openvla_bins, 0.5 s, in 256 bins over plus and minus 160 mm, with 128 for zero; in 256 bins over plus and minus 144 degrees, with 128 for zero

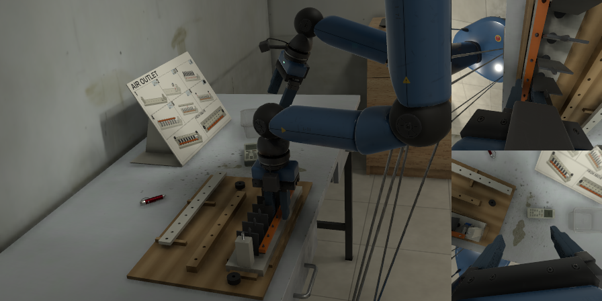R 145 -144 1389, -30 81 51, -18 -57 80, 94. L 120 139 1142, 12 90 42, -93 -5 36, 22. Base. Camera 645, -10 -91 -39

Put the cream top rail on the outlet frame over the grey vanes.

128 128 128 128 128 128 255 125 107 119 128 128 128 64 128 128 128
